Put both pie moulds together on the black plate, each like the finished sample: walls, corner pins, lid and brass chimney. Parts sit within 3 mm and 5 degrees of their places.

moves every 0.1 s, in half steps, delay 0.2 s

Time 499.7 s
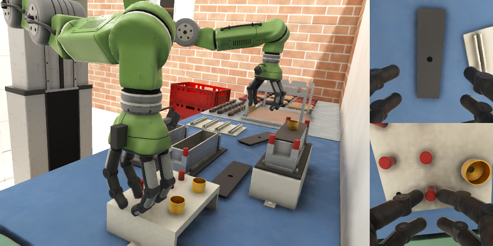C516 R483564351500600501583500444011t518486645i518512645m482512645r482488645e429496406 L574548501500600500431500572071t519544646i518456647m482457647r482544646e498491514

Rt500503498i500492496m500495497r500505497
Rt500509496i500485493m500487494r500513494
R498500501t500512495i500483492m500484493r500515493
Rt500511495i500485493
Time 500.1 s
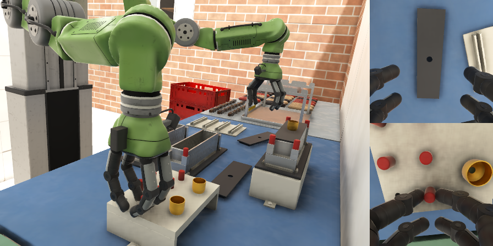C516 R483565351500600500583500444010t518486646i518511645m482509644r482491644e429496406 L574548501500600500431500572071t519544646i518456647m482457647r482544646e498491514

Rt500513495i500484493m500488495r500512495
hold
hold
hold
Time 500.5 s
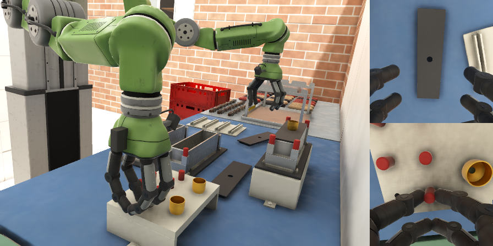C516 R483565351500600500583500444008t518487646i518511645m482506643r482494644e429496406 L574548501500600500431500572071t519544646i518456647m482457647r482544646e498491514

R500500500
hold
hold
hold
R498476501
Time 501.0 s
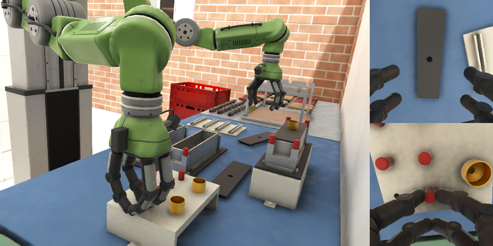C516 R483565351500600500583500444008t518487646i518511645m482506644r482495644e429496406 L574548501500600500431500572071t519544646i518456647m482457647r482544646e498491514

R498450501
R498428501
R497418506
R500428528500498500500
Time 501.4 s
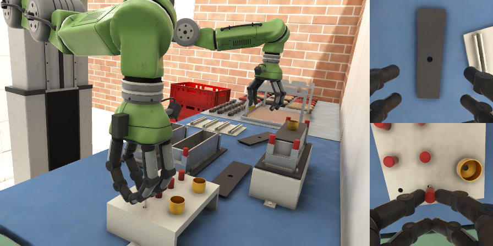C516 R483560350501600500583500444008t518488646i518511645m482506644r482495644e429494406 L574548501500600500431500572071t519544646i518456647m482457647r482544646e498491514

R502450556501496502500
R506470587501494502500e486498545
R510480607501492502500e481518552 Le503498498
R510486614501490502500
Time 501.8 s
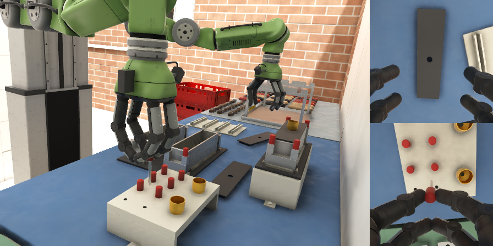C516 R484545359501600500584499445008t518488646i518511645m482506644r482495644e427489410 L574548501500600500431500572071t519544646i518456647m482457647r482544646e498491514

R508492615503490501500
R508494615503492501500
R510496614503492501500
R510498614503490501500
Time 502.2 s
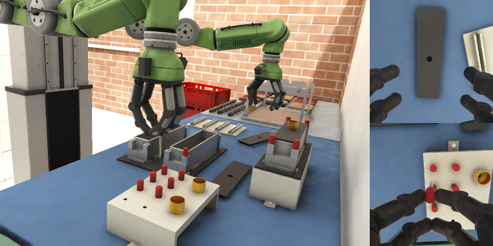C516 R487542383500600499587499451008t518488646i518511645m482506644r482495644e421491422 L574548502500600500431500572071t519544646i518456647m482457647r482544646e498491514

R509504612503490501500
R506514600501492502500
R505524582503494501500
R503536549502496499500
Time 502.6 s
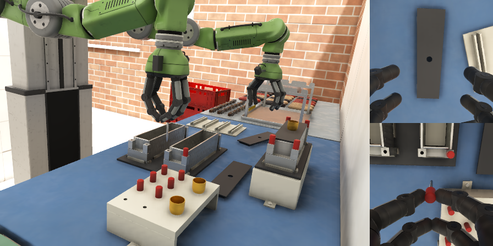C516 R489542408500600499590500457008t518488646i518511645m482506644r482495644e417492431 L574548501500600500431500572071t519544646i518456647m482457647r482544646e498491514

R500540516
R497526502
hold
Re510540497
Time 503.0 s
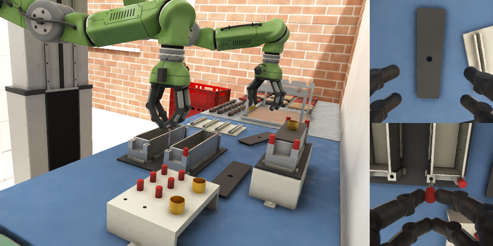C516 R490550416500600499591500460008t518488646i518511645m482506644r482495644e415495433 L574548502500600500431500572071t519544646i518456647m482457647r482544646e498491514

hold
R498500501
R497502499502500499500
R496506498
R496512498e502516499 Le502498499
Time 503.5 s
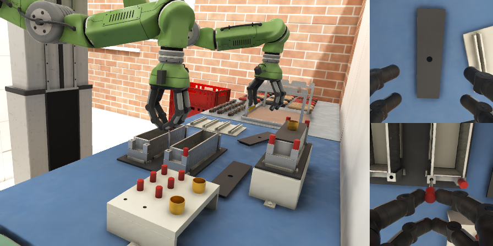C516 R490550416500600500591500460008t518488646i518511645m482506644r482495644e415496433 L574548502500600500431500572071t519544646i518456647m482457647r482544646e498491514

R497518499
R496526500
R498530501
R498536501
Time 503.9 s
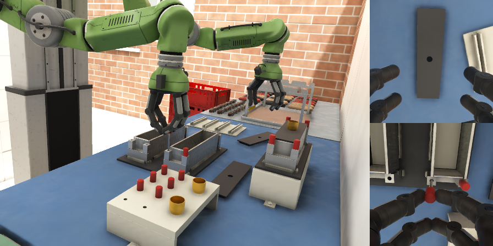C516 R490553416500600500591500460008t518488646i518511645m482506644r482495644e415499433 L574548502500600500431500572071t519544646i518456647m482457647r482544646e498491514

R497536499
R497530499
R497522499
R496516500
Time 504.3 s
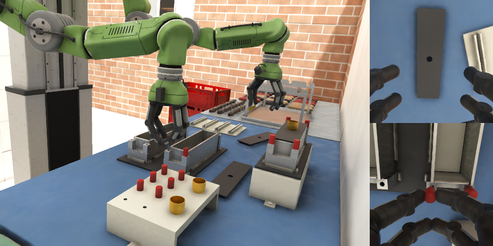C516 R490561416500600500591500460008t518488646i518511645m482506644r482495644e414502433 L574548502500600500431500572071t519544646i518456647m482457647r482544646e498491514

R497510499
hold
hold
Rt500509496i500487495m500491496r500509496
